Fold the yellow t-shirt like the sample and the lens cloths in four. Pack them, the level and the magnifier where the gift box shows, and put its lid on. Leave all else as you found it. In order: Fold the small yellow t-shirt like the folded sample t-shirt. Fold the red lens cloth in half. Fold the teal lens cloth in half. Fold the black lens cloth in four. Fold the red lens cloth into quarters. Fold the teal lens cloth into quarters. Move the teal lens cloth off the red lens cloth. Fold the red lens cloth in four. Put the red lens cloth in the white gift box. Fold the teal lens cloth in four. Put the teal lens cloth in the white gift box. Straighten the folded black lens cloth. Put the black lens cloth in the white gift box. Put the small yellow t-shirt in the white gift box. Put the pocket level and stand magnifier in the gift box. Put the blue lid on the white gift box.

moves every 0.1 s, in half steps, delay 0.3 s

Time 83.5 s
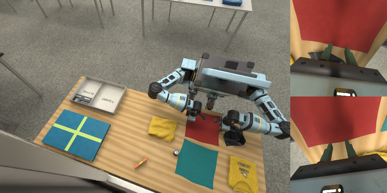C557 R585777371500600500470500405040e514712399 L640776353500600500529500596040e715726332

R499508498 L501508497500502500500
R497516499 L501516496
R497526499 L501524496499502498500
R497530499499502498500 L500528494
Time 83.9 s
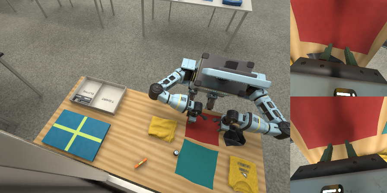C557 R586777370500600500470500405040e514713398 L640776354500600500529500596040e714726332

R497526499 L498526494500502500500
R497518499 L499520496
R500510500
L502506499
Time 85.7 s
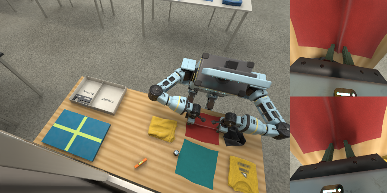C557 R585784370501600499469499405032e514717398 L640783352500600500531500595025e715730332

R500504500502500499496 L500504500500502500493
hold
hold
hold
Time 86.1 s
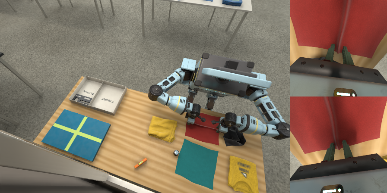C557 R585784370501600500469500405025e514717398 L640783352500600500531500595024e715730332

R498504501500500500492 L500504500502500499493
hold
hold
hold
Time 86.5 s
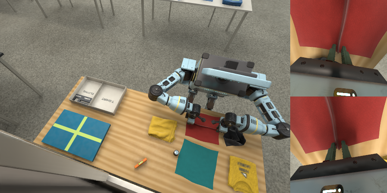C557 R585784370501600500469500405013e514717398 L640783352500600500532500595013e715730332

R500504500501500502496 L501504502500500500496
hold
hold
R500504500500500500495 L500504500499500498495
hold
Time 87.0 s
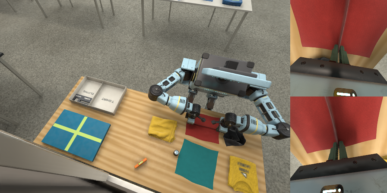C557 R585784370500600499469500405006e514717398 L640783352500600500532500595006e715730332

hold
hold
hold
hold
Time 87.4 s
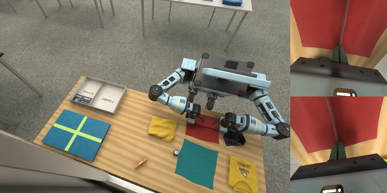C557 R585784370500600499469499405002e514717398 L640783352501600500532500595002e714730332

R499494503 L501496502
R499484504 L503484501
R502470506 L503470501
R502460506e500472506 L501460504e504472499
R501458508e498470507 L502458506e502480499
R501460510e497474505 L502458508e497474499
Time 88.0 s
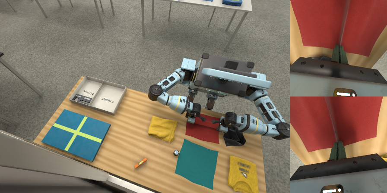C557 R585782370500600499469500405002e514717398 L640781352501600500532500595002e714730332

R504460511 L504460511e499474498
R504460513 L504460513e502472499
R505460515 L506460513
R503460516 L504460513
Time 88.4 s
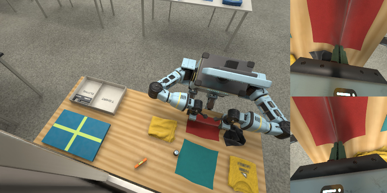C557 R586773372500600499469499405002e513711400 L641772354500600500532500595002e714724332

R503460516 L504462513
R505460515 L504460513
R505462517 L505462517
R507464521 L507462521
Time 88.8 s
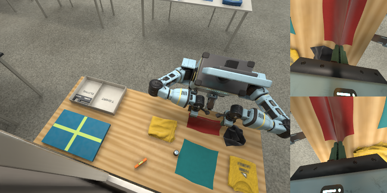C557 R587764375500600499469499405002e513705401 L642763357500600500532500595002e714718332

R507464523 L509464520
R504468520502498499500 L507468517502500499500
R501486502508500498500 L501488502508500498500
R495508483515500495500 L495510483513500496500
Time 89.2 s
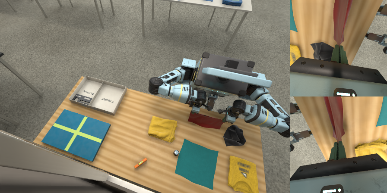C557 R588756379500600499469499405002e514701403 L643754361500600500532500595002e713713332

R491524473515500495500 L491524473515500495500
R491528471511500496500 L491528471511500496500
R489528472510500497500 L491528473510500497500
R489528472510500497500e500518494 L491528473510500497500
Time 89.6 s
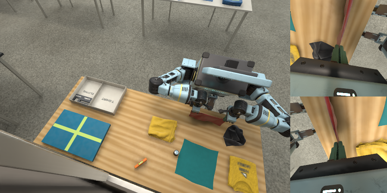C557 R588754379503600507469507405002e514701403 L643753360503600507532493594002e713713332

R491528471510500497500 L491528471510500497500e493518498
R491526471511500496500 L493528471511500494500e493514498
R490526470511500496500 L493526471511500494500
R490526470511500496500 L491526471511500496500
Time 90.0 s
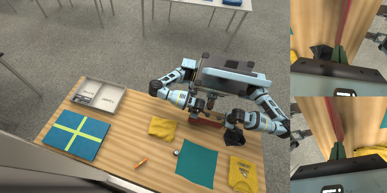C557 R585761372506599515469516406002e514707400 L640760353505599516532483593002e713720331

R491526471511500496500 L491526471511500496500
R491526471511500496500 L493526471511500496500
R491526471511500496500 L491526471511500496500
R491526471511500496500 L491526471511500496500
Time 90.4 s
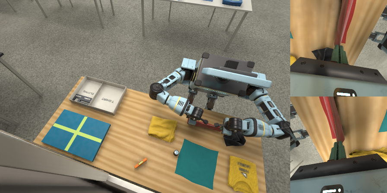C557 R584766366508597523470525408002e515711398 L639765348508597524531475592002e711723331

R490524470511500496500 L491526471511500496500
R490524470511500496500 L491526471511500496500
R491524471511498496500 L491526471511500494500
R491526471511500496500 L491524471513500494500
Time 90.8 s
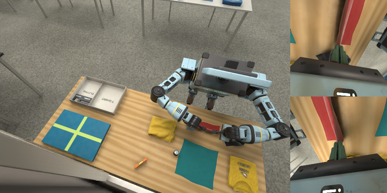C557 R582772360511594532471534411002e517716394 L637770341511594533530466589002e708727331

R489524472511500496500e523514480 L491524471513500496500e474498498
R491524471513500496500e525512479 L491524473511500496500e474490498
R492520475510500497500 L495518477510500497500e481496500
R495514483506500498500 L495514483508500498500e481504500
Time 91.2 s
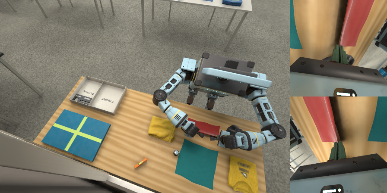C557 R579778352515590542473544415002e523721389 L634777334515589543528455584002e701730330

R498508492504500499500 L497508490
hold
hold
hold
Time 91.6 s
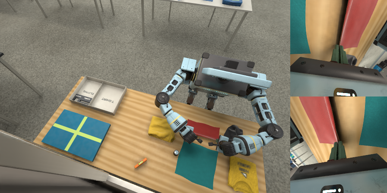C557 R578781349516587547473550417002e526723387 L633780330516586548527450582002e697730330

hold
R497498499497500503514 L499500498496500501514
R496498495493500504524 L499498496492498502524
R498498492489500506500 L498498494489498504500
R497500490483500507503 L497500490483500505509
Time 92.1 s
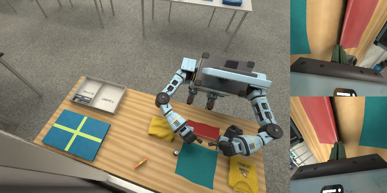C557 R578781349516587547473550417004e526723386 L633780330516587547527450582002e697730330

R495502485477500507500 L495500483478500509500
R493502479475500508500 L493500477476500510500
R491498473475500508500 L491498473475500508500
R490490468475500508507 L490492468475500508507
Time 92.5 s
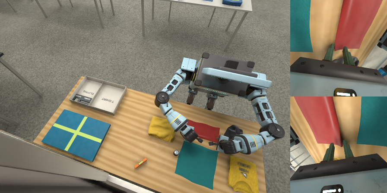C557 R577781347512592538471539413028e524721388 L632780328513592538529460587028e700728330

R487472454473502509500 L483474453473502509500
R484456444475504508500e506466498 L479458442475504508500e494464500
R490468463485504505500 L485470461485502505500
L496490487
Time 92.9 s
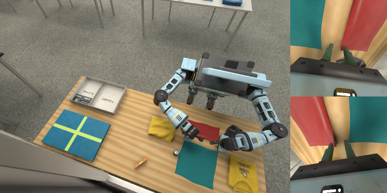C557 R575779340506598519469520407035e523718389 L630778322506598519531480593035e702725330

hold
R499500498
hold
R498498494498500501504 L498498492498502501504
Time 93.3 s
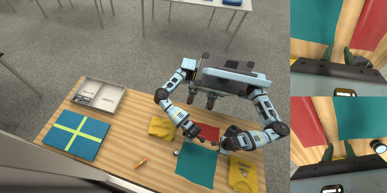C557 R573774334503599510467510406035e524715389 L628773315503599510532489594035e700721330

R487492460489500504500 L482492455489504504500
R476486424481502506500 L465486417482504508500
R469490409487504504500e536492474 L458490402485504507500
R469498411494504502500 L461498403494506502500
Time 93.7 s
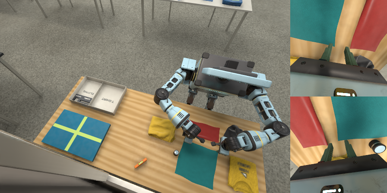C557 R573774332502600508467509406039e524714389 L627773313503600508533491594039e700721330

R473510421498504501500 L466512412
R475524435498504501500 L470522426498504501500
R479526454498504501500 L479526448
R485524471 L490522468
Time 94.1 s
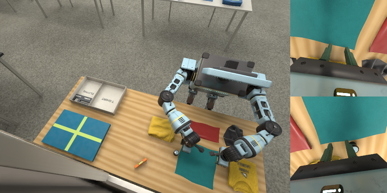C557 R566773311500600500464500407039e534715381 L618771290500600501537499593039e683721331

R494514487 L495514485
R499504496
hold
R500500500
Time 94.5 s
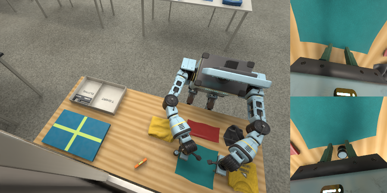C557 R562777304500600500462500407039e540719378 L615776282499600500538500592039e673724333

R500502500
R500508500 L499506498
R498516501 L501514497501500497500
R498526501 L499524498
R496532501 L499528496
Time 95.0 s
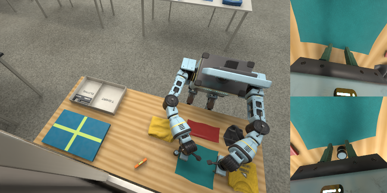C557 R562777304500600499462499407039e540719378 L614776283499600500538501592039e674724333

R498528501 L499526498
R498518501 L499518498
R500510500
hold
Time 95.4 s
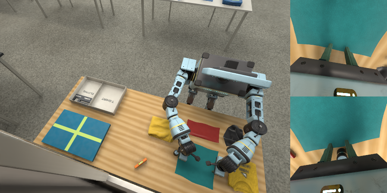C557 R562782304500600500462500407039e539722378 L614781282500600500538500592039e671726334

R500506500502500499500
hold
hold
hold
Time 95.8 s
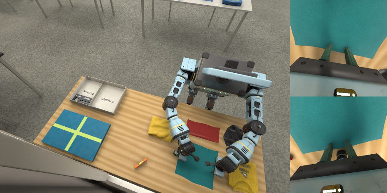C557 R562784304500600499462499407039e540723378 L614782282500600500538500592039e671727334

R500504500500500500491 L502504499500500500490
L502504499500500500490
L500504500502500499496
R498504501500500500503 L500504500502500499503
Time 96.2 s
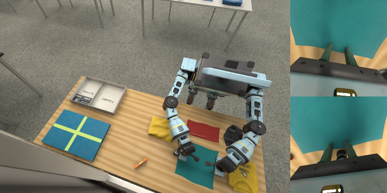C557 R562784304500600500462500407038e540723378 L614782282500600500538500592039e671727334

hold
hold
R500504500502500499490 L500504500500500500492
R500504500502500499490
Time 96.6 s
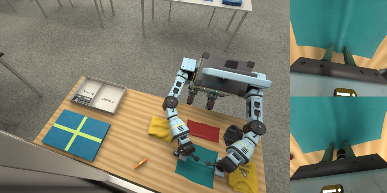C557 R562784304500600499463499407033e539723378 L614782282500600500538500592032e671727334

L502504499
R500504500500500500503
R500504500500500500495 L502504499501500497494
hold
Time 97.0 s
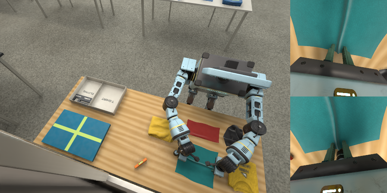C557 R562784304500600500462500407023e540723378 L614782282500600500538500592025e671727334

hold
hold
R500504500500500500492 L500504500500500500492
Le502494499
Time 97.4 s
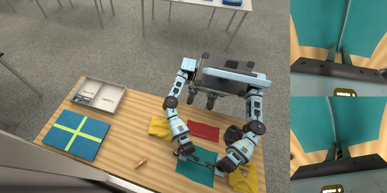C557 R562784304500600500462500407018e540723378 L614782282501600500538500592019e671727334

hold
hold
hold
R498504501500500500497 L500504500502500499497
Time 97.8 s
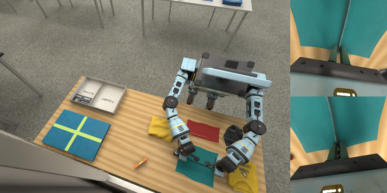C557 R562784304500600500463500407011e539723378 L614782282501600499538500592011e671726334

R498504501500500500497 L500504500502500499497
hold
hold
R500504500502500499495 L501504502500500500495
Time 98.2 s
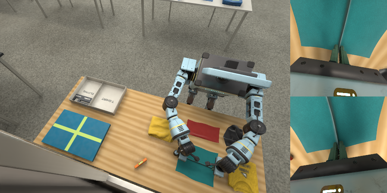C557 R562784304500600499463499407006e539723378 L614782281501600500538500592006e670726334

hold
L502504499
hold
hold
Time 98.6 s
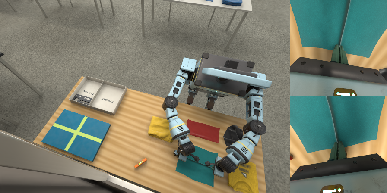C557 R562784304500600500463500407002e540723378 L614782282501600500538500592002e671726334

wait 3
R500496500 L500494500
R500484500 L500484500
R500470500e500478500 L500470500
R500460500e501472502 L500460500
R500456500 L500456500
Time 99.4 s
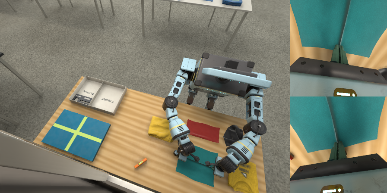C557 R562783304500600500463500407002e539722378 L614781282501600500538500592002e671725334

R500456500 L502456499500498500500
R501458497500498500500 L504458501
R503458497501496502500 L505458503500496500500
R503456497 L505458503
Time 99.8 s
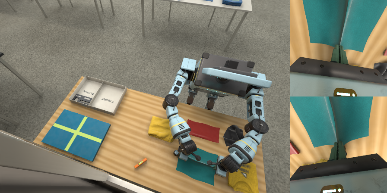C557 R562774304500600500462500407002e540717378 L614772282500600500538500593002e671721334

R504458499500496500500 L505458503502496499500
R503458497 L505458503
R503458497500496500500 L505458503500496500500
R503458495500496500500 L508458504
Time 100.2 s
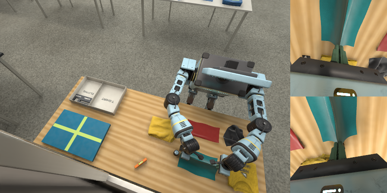C557 R562765303500600500464500407002e541714378 L615764282500600500536500593002e672717334

R503460495500496500500 L508460504498496501500
R503468497496496501500e501476504 L508470506494496502500e524478497
R503484501490498503500 L507484508490498503500e541484491
R504504511489498504500e462490520 L507504517489498504500
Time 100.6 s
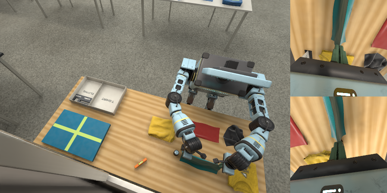C557 R563756302500600500467500406002e543710377 L617754283500600500534500594002e673713334

R507528521489500504500e454502521 L510528524490498503500
R507522523487500504500 L507524523489500504500
R509528527489500504500 L508530525489500504500
R507530529489500504500 L509530527489500504500
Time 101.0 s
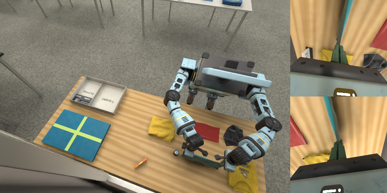C557 R564755304497600493469493405002e540707379 L618753286498600493531507595002e681711332

R509530527489500504500 L510528526489500504500
R509528527489500504500 L509528529489500504500
R509528527489500504500 L509528529489502506500e540506500
R509528529489500504500 L509526529489502506500
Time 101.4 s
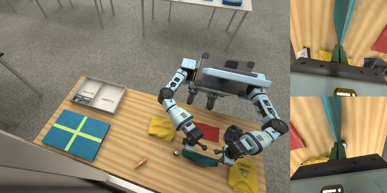C557 R566762310494598483469482407002e529708386 L620760292495598483531518593002e695714330

R509528529489500504500 L509526527487500504500
R509526527487500504500 L509528529487500504500
R509526527487500504500 L509526529489500504500
R509526529489500504500 L511526528489500504500
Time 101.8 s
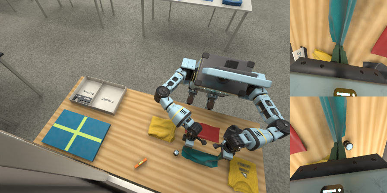C557 R568768317491596474470472409002e523710390 L623766298491596473531528591002e703716330

R509526529489500504500 L509524529487500504500
R507526529487500504500e485500513 L509524529487500504500
R507524529487500506500e490500507 L510524530489500504500
R509524529489500506500 L510524530489500504500e513508502
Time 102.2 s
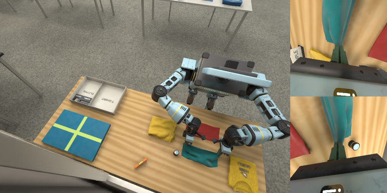C557 R570773322489593465471464411002e520711393 L624771304489593466530536588002e707718330

R509524529489500504500 L509522529489500504500
R507518523490500503500 L507518523489500504500
R505516517492500502500 L505514517492500502500
R503508510 L504506507
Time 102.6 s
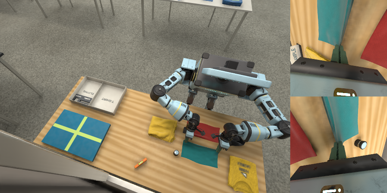C557 R572778328486589457473454415002e518712395 L626776310486589457528545584002e711721331

hold
hold
hold
hold
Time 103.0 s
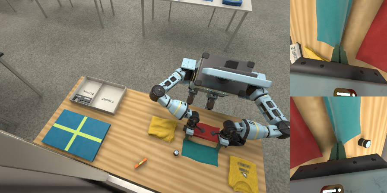C557 R573781332485587452473450418002e517714395 L628779313485587453528550582002e712723331

R500500500502502499514 L499502503502500499514
R499500503506502498524 L499504504504500499524
R502500506511502496500 L502502508510500497500
R503498510517500495508 L504500511517500495511
R507500515523500493500 L505500515523500493500
R507500521525500492500 L507502521525500492500
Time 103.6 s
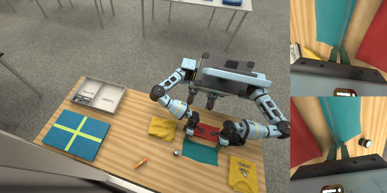C557 R573781332485588454472452417021e517714395 L628779314485588454528548583018e712723331

R509498527525500492500 L509498527527498491500
R512492532527500491506 L512492530527500491506
R519470538527498491500 L516470537527500491500
R523446545527498491500 L525450545526500490500
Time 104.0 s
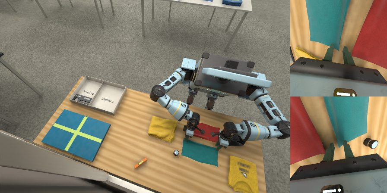C557 R574781335489594469470467411029e517713395 L629779317489594469530533589029e711722331

R526432542527500491500e508466499 L528436541524500490500e508464504
R527438531525500492500e515468493 L526438529523500493500e512466505
R518462515515500495500 L515460514515500495500
R506488504
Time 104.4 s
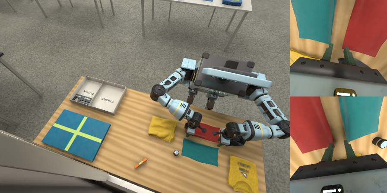C557 R578774343496599488469487406035e518711395 L632773325496599488531512594035e712720331

L498498501502500499500
hold
R500500500
B499503500
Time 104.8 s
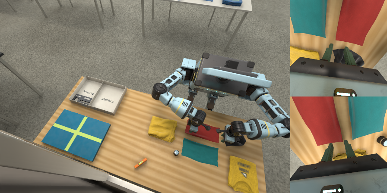C557 R581766347499600500468500405035e520706394 L636765329500600499532501595035e713715332

B498507500
B496512500
B494517500
B493522500
